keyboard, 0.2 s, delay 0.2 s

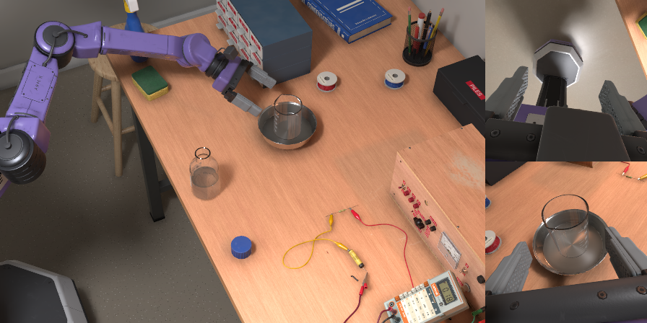R 18 1440 1426, 82 47 -32, -36 0 -93, 94. L -593 1160 1616, 0 100 0, 94 0 -35, 94. Camera 1551, -2 76 64, 100 2 0

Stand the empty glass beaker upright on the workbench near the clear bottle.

R> d20 f12 s8
